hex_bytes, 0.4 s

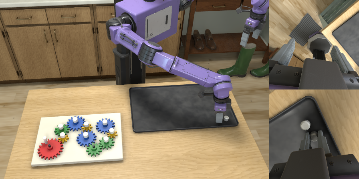R 394 1020 892, 13 99 -3, -23 0 -97, 21. L 567 788 1205, 0 100 0, -75 0 -66, 94. Base. Camera 1912, 0 68 73, 100 1 0

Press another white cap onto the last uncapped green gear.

7FF8305CA800800800FFF800800800800800800000800800800
